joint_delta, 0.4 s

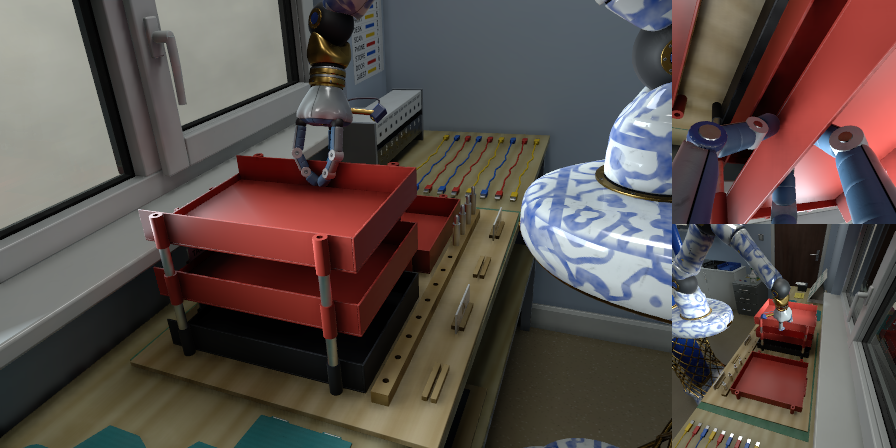R joints 5 38 1 96 27 52 -113, 551 49 213, -1 37 -93, 0 93 37, 2, tips 0 -13 145, 6 4 145, -6 4 145. Torso joints 584. Base. Camera 152 784 519, 41 -81 -42, -90 -42 -8

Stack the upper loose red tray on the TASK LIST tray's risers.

R503489502498501514503526t500489502i514508502m486508502 B500500500
